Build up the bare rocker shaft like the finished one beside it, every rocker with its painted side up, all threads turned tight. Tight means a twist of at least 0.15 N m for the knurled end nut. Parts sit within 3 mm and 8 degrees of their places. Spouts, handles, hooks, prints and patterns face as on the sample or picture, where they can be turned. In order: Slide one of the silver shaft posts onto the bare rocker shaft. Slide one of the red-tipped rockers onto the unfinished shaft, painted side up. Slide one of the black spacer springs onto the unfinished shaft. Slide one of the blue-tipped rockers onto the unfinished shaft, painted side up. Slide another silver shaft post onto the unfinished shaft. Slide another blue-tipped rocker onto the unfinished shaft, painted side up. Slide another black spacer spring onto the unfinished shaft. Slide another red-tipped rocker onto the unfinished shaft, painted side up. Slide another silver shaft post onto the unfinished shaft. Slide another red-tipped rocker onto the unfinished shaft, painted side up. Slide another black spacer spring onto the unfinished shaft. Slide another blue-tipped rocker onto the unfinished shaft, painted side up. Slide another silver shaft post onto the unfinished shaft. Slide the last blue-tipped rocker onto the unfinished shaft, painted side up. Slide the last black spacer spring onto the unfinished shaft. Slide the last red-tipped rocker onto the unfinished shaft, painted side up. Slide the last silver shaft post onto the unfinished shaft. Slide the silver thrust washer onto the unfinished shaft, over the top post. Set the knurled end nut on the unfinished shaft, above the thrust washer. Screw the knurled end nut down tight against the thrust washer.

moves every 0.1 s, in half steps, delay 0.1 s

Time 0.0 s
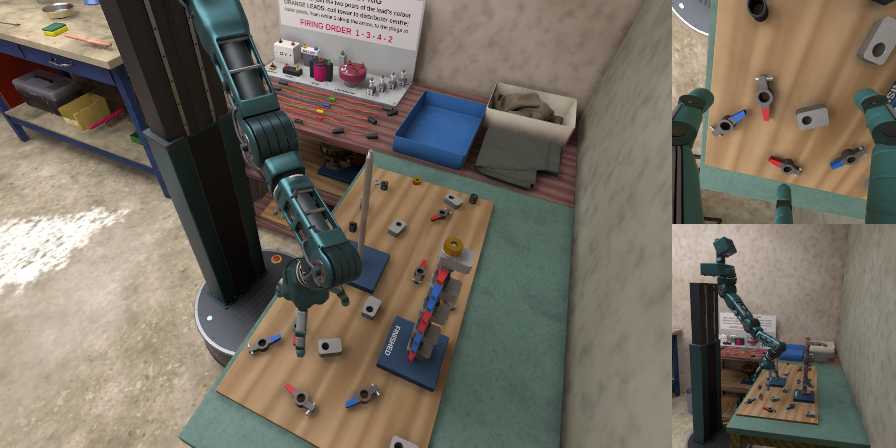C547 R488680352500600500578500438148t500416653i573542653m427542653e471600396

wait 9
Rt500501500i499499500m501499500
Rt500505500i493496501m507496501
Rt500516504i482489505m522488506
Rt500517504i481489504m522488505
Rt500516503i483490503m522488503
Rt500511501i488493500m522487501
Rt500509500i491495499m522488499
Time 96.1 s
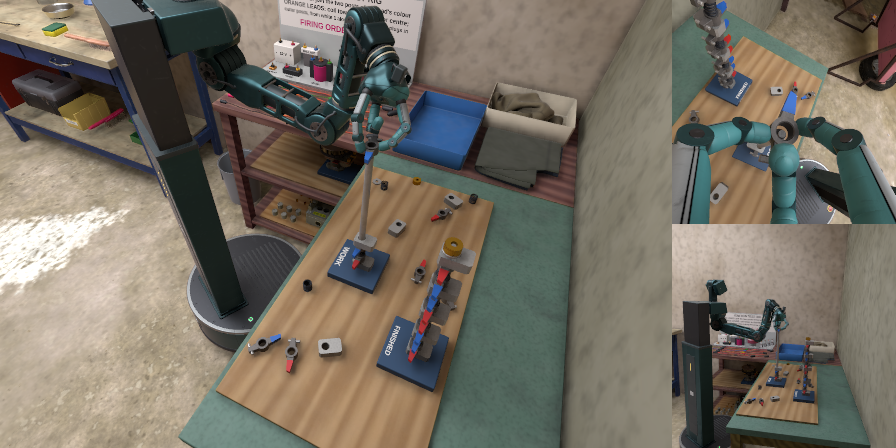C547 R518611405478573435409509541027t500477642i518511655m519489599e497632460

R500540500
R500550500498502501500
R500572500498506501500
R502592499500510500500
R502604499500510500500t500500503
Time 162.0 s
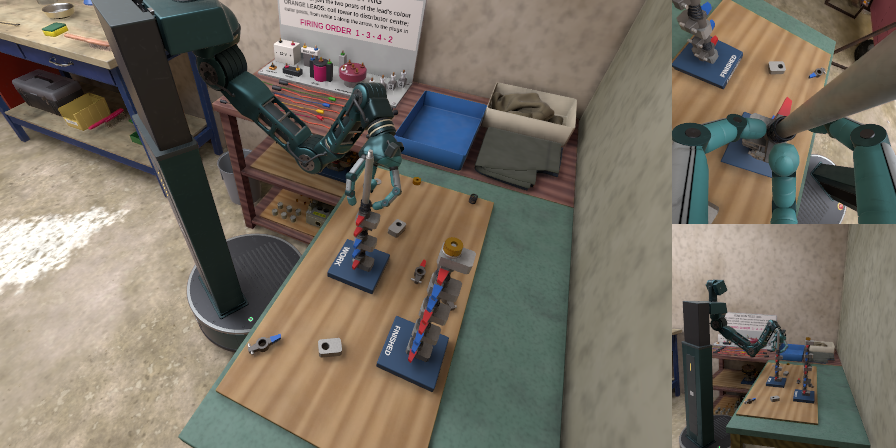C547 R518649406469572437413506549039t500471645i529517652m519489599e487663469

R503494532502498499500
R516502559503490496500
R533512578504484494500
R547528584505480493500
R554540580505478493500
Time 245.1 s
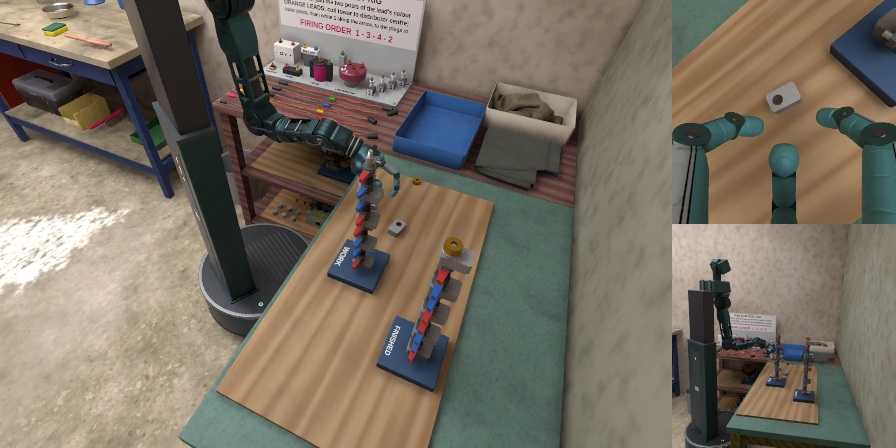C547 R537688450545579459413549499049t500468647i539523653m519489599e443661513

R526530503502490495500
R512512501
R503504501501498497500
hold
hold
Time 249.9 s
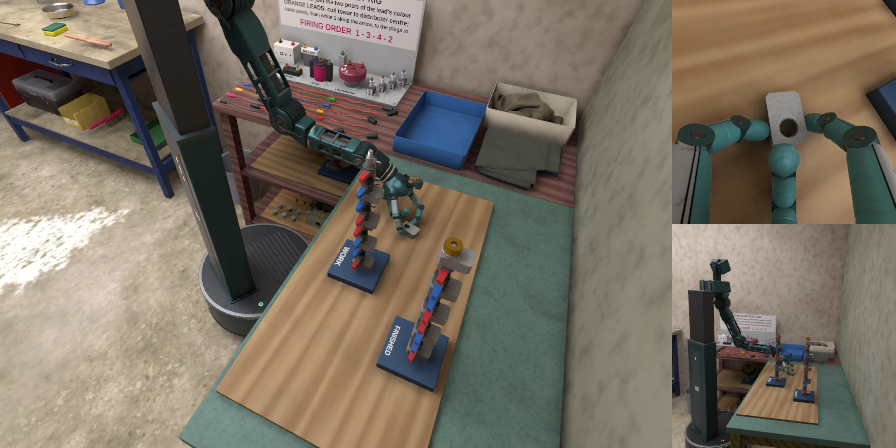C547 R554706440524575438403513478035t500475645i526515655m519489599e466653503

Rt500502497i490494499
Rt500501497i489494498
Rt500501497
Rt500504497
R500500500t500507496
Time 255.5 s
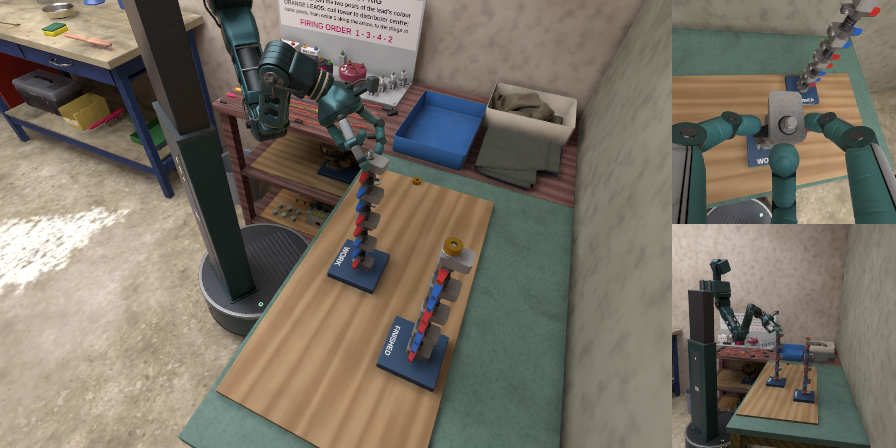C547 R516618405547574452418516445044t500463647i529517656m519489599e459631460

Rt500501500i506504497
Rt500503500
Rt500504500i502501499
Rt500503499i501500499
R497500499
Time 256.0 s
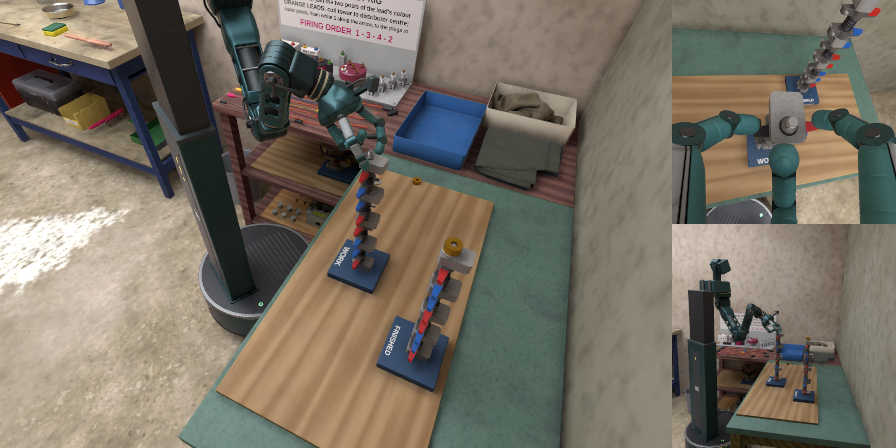C547 R516618405547574452418516445048t500465647i535520653m519489599e459631460

hold
hold
hold
R500502500503494501500
R499506498506486499500
R500508496510478497500
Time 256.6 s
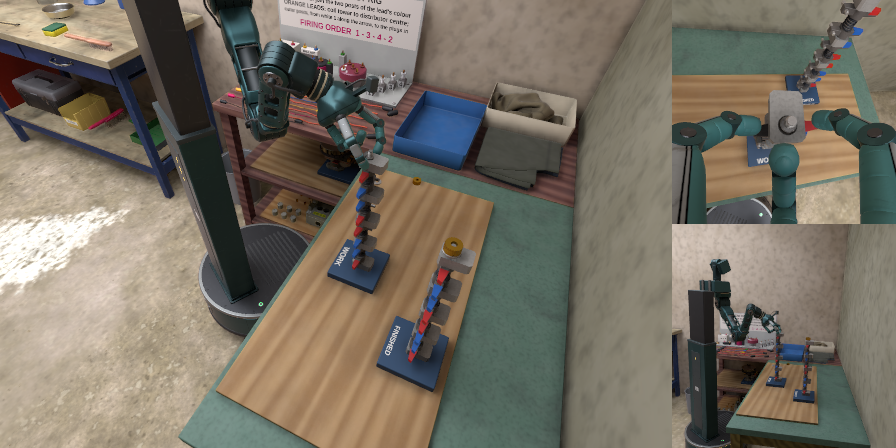C547 R516618405547575453419516444047t500466646i535520652m519489599e458630460

R499506494513472498500
R503502496513470500500
R504500500512472501500
R505498502507476501500
R504498503504482500500
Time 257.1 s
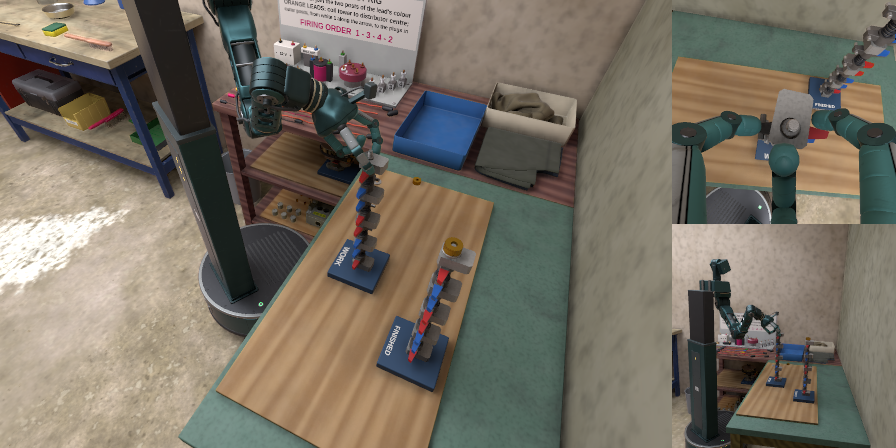C547 R516620405557578474435524428047t500466646i535520652m519489599e456623453

R502498504502490499500
hold
hold
R500500500i499499501
hold
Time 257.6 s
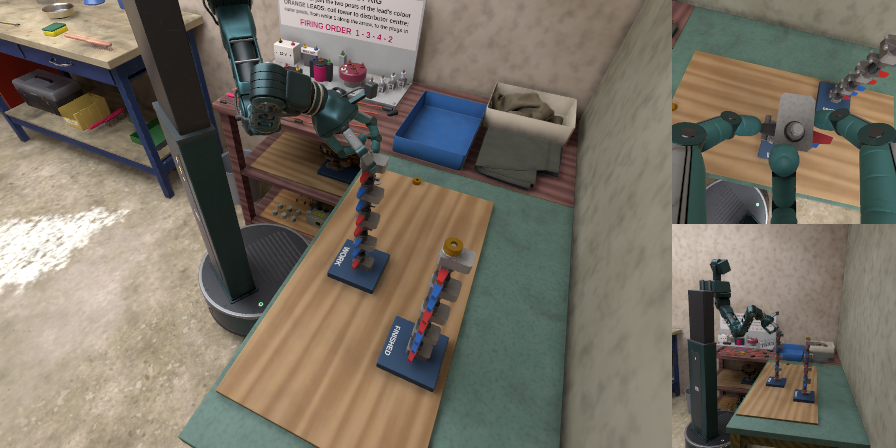C547 R517619406559578481442525423048t500466646i536521652m519489599e456621452

R497494499
R489484496500504500500
R490464494i500500499
R500438491
R504436487
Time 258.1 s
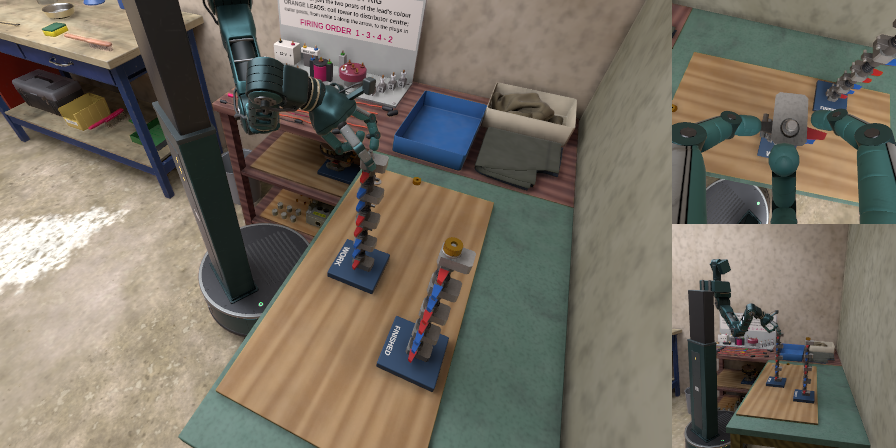C547 R516616405559578480440525424047t500466646i535520653m519489599e456619450

R502456481500496500500
R495480482
R495492491500498500500
hold
hold
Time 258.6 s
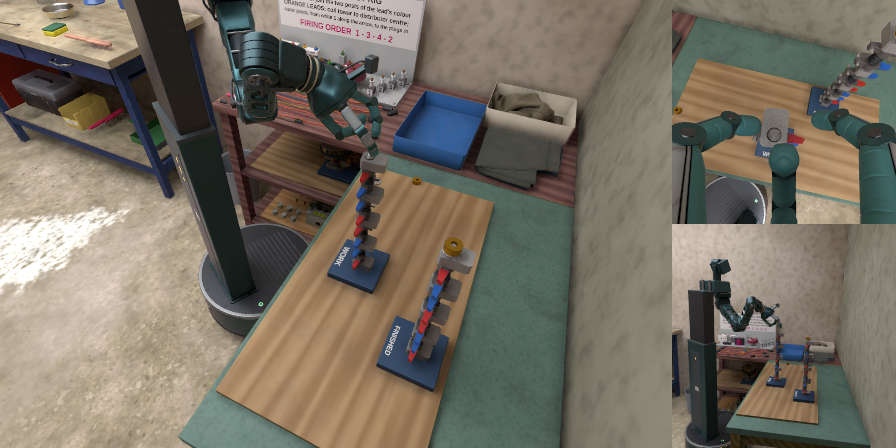C547 R515606401559578481442525423047t500466646i535520652m519489599e456609445

hold
hold
R506500512500502500500t500509493i489494490m491505516
R515500530501504502500t500504492i492495486m463521536
R527506558501506502500i493496486m458524535
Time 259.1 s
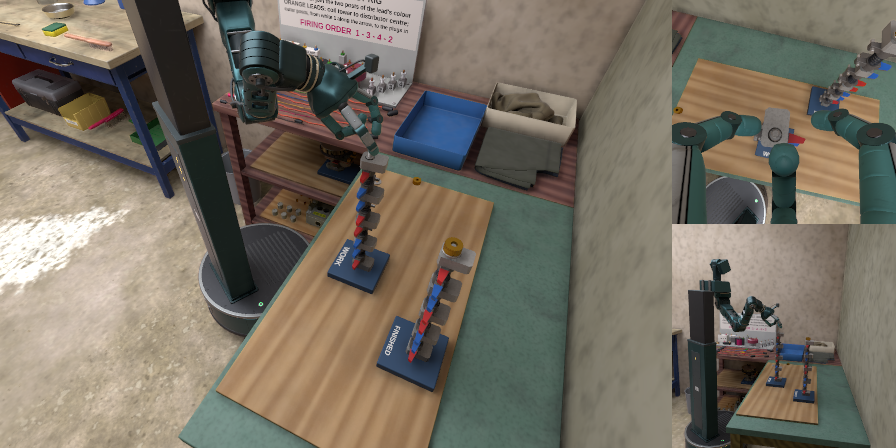C547 R516605402559578481441525423043t500468644i532519651m517490601e457610446

R536514580502508504500t500498496
R540528592503508505500m480511507
R538542593503506505500t500500499
R533556587503504505500
R527568580504500507500
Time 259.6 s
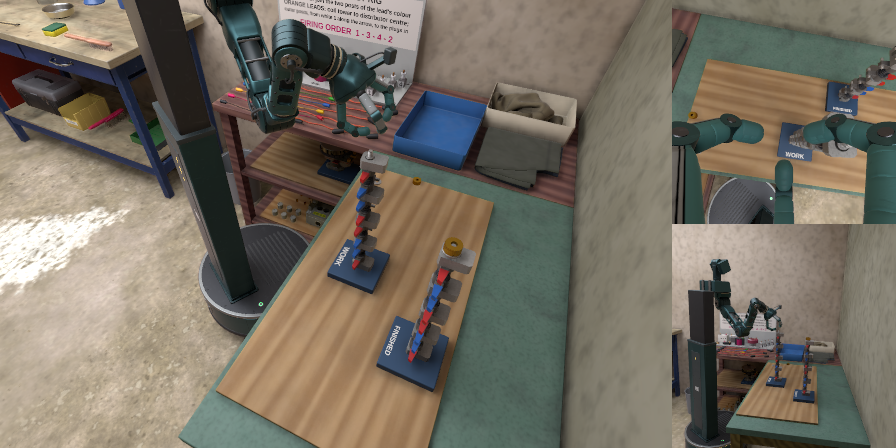C547 R525611422555581478435524428042t500470637i525515637m475514636e465623457

R525576575505498509500
R520580571504498512500
R516582568504498512500
R516586566506496512500
R512588563506496512500
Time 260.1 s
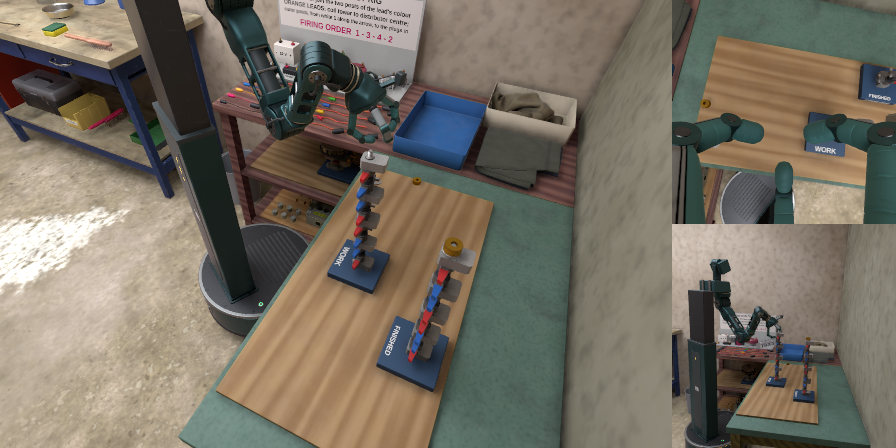C547 R531632442547586481434520428043t500470637i525515637m474515636e468638474

R511590562505496515500
R509590563505498515500
R508588561506498517500
R507588562507496519500
R507588563507496519500
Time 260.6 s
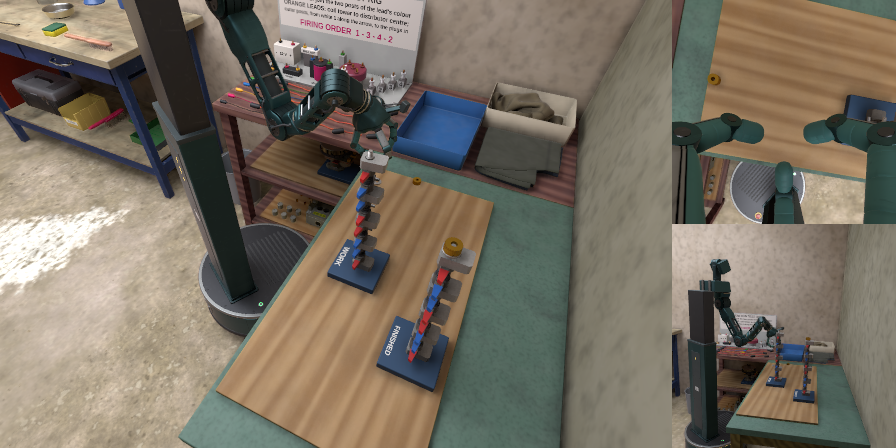C547 R534657460535593487433515427043t500470637i525515637m474515636e466649489

R506588564507498519500
R506586564507498519500
R506586569506500521500
R506584569507500523500
R506578569509500522500
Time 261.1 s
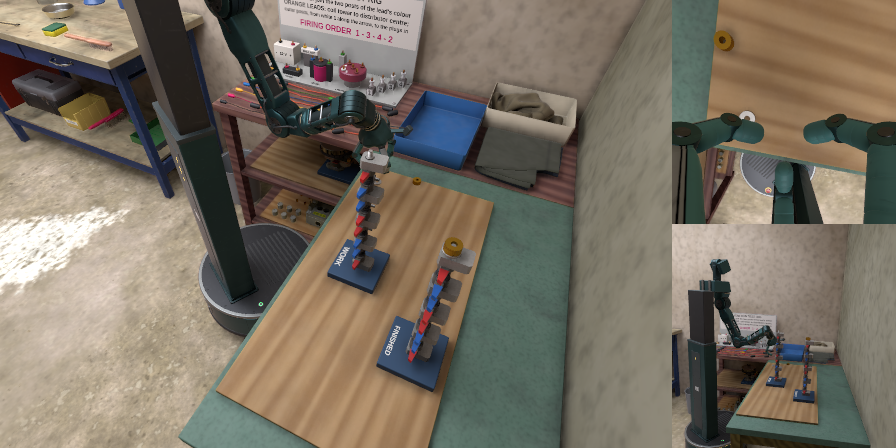C547 R536681477517598494432507427043t500470637i525515637m474515636e464654501

R506568564508500521500
R504550547505500515500
R502530530503500510500
R501514515
hold
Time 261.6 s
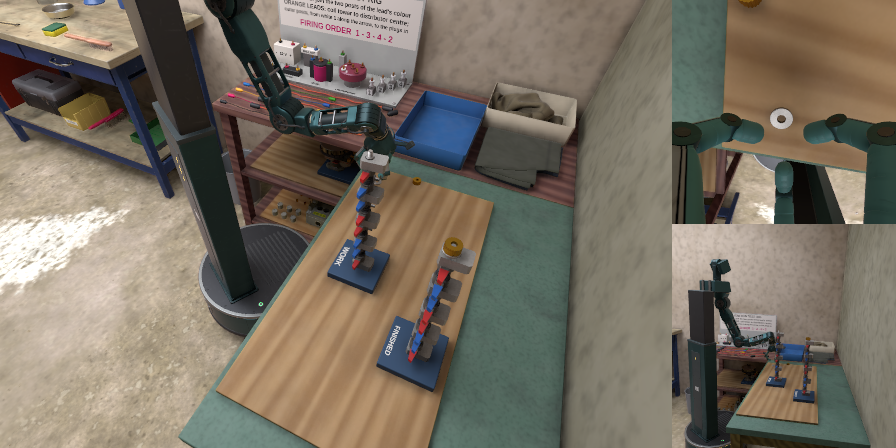C547 R536697492500600500432500427043t500470637i525515637m474515636e466654506

hold
hold
R504512498
R505526497
R505536497
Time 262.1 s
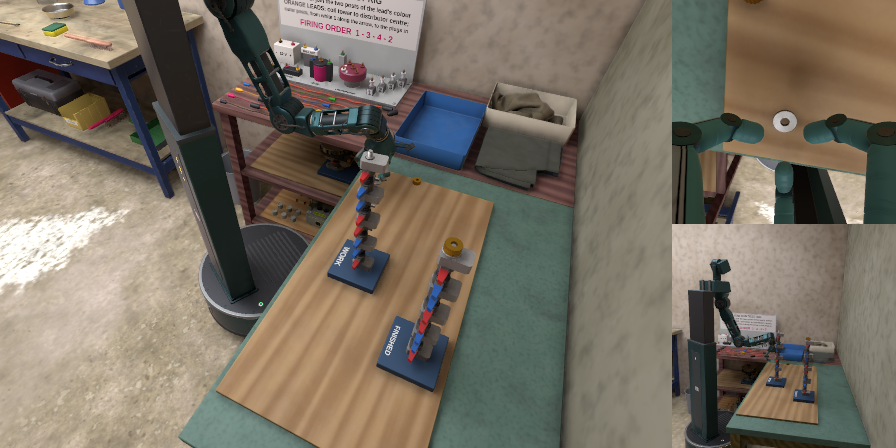C547 R537699492500600500432500427043t500470637i525515637m474515636e466654506

R503542496
R501536497
R500526500
R501514502
hold
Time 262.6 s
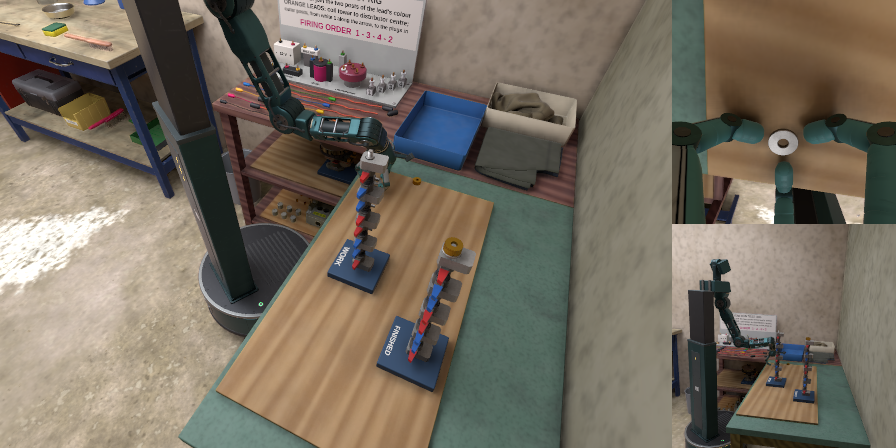C547 R538708492500600500432500427043t500470637i525515637m474515636e466654506

Ri499500500m501499500
Rt500503498i496498498m505497498
Rt500504498i492495497m508496497
hold
hold
Rt500500502i501501503m499501503
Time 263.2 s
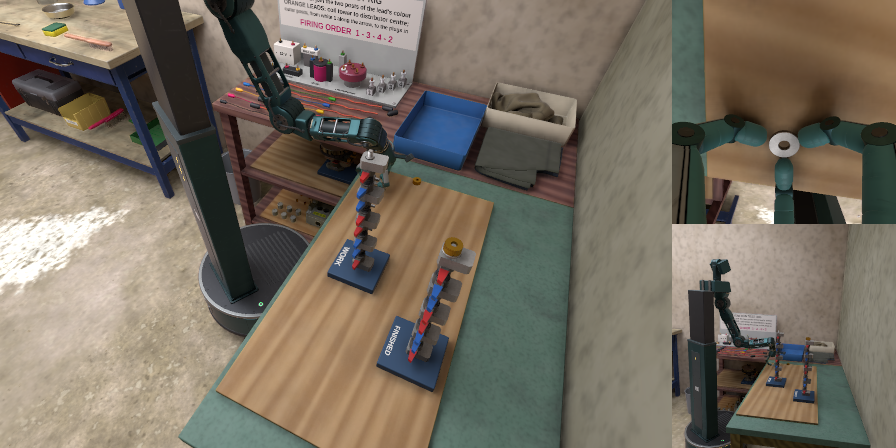C547 R538708492500600500432500427031t500474635i519511634m480511634e465654506

Rt500502502i499499503m501499503
Rt500503501i498499502
Rt500505501i496498501m504498501
Rt500505500i496497500m504498500
Rt500505500i499500500m501500500
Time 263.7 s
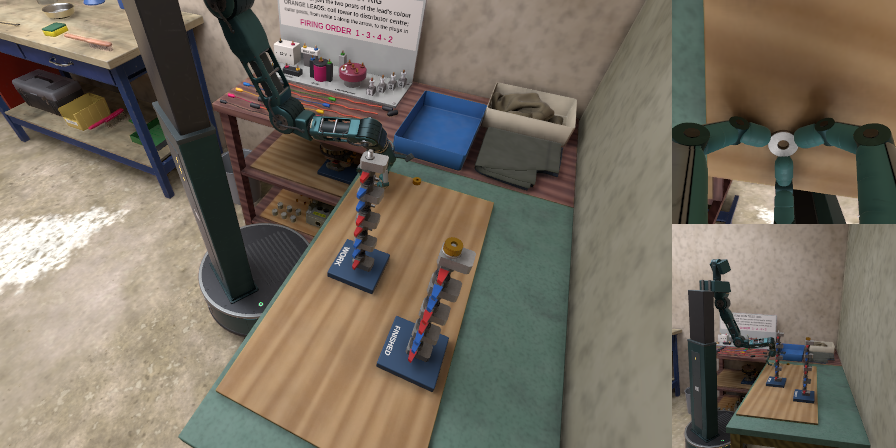C547 R538708492500600500432500427025t500478637i517510637m482510637e465654506

Rt500500499i499499499m501499499
Rt500501498i496498497m504498497
Rt500502498i494497497m506497497
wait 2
R500500500i495497497
R499488498500502500500
R500472496500504500500
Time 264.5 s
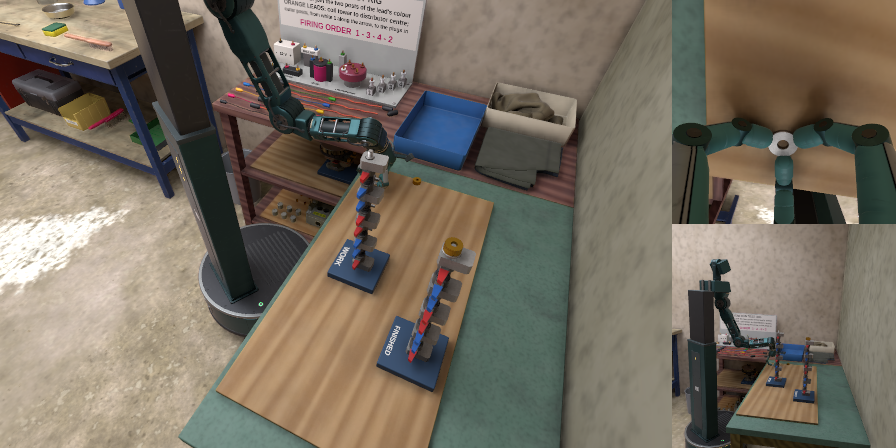C547 R538708492500600500432500427023t500479636i516509637m483510637e466654506

R502448481500512500500
R502430463500520500500i494497496m506497496
R502418447500524500500
R503416440500524500500
R506416436501524502500
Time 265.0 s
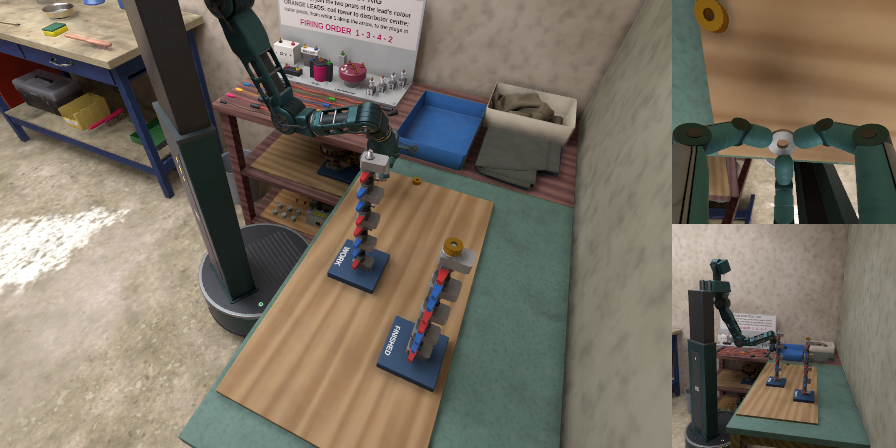C547 R538691483501600500421500439023t500479636i516509637m483510637e467653503

R506416436501522502500
R506414436500520500500
R506416436500520500500
R506414436498518501500
R506414436498516501500
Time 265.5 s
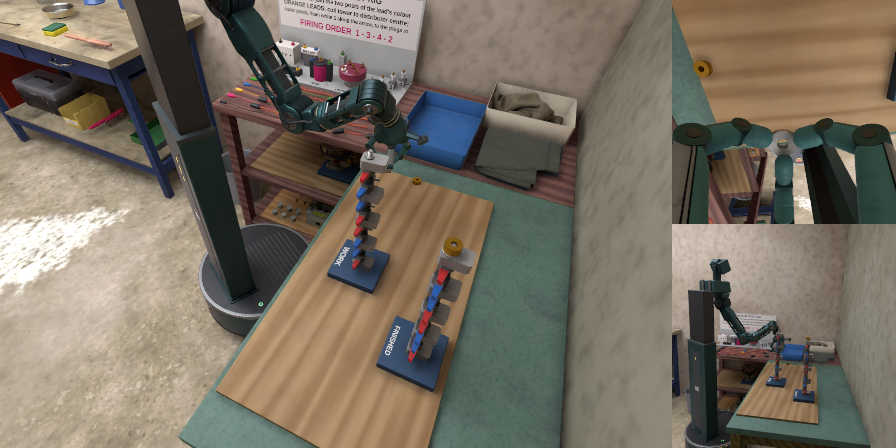C547 R539668466500600500410501456023t500479636i516509637m483510637e475645492

R508416436500516500500
R508416436500516500500
R506414436500514500500
R504414437498512501500
R501416436498510501500
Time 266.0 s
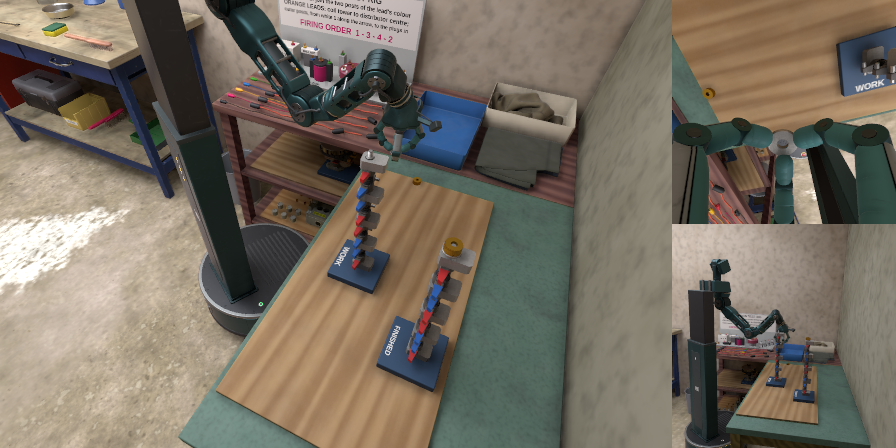C547 R541645448500600500405500469023t500479636i516509637m483510637e484630478

R497418437500510500500
R492420432500510500500
R487420430500508500500
R480424429499506498500
R470430428497506499500
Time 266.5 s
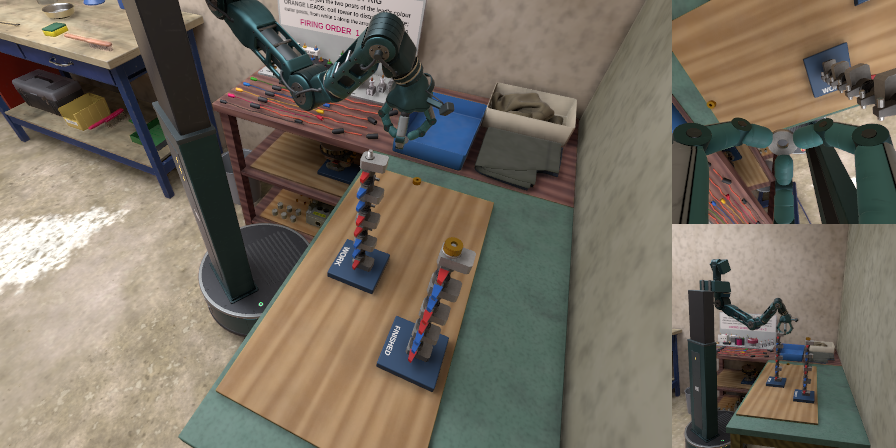C547 R539623430500600500403500477023t500479636i516509637m483510637e487610464

R458438427498506501500
R450448427500506500500
R439462432
R436476440499504498500
R450488458
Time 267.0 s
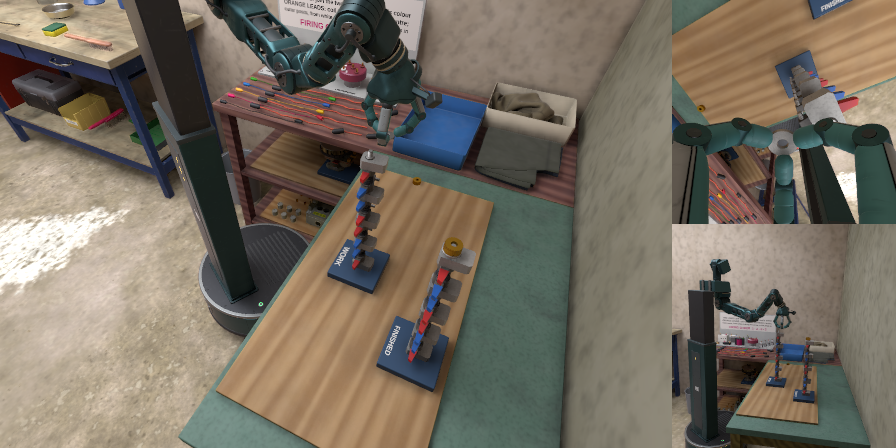C547 R525609411500600500402500482023t500479636i516509637m483510637e480593452

R468496476
R484500490499500503500
hold
hold
hold
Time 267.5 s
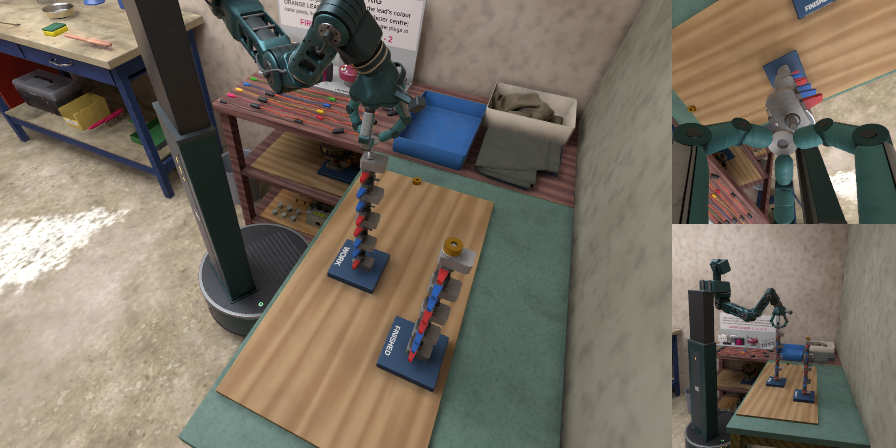C547 R519608406500600500402500483023t500479636i516509637m483510637e475591448

hold
R495500491
R494502483503500501500
R495508482
R496512488501500502500
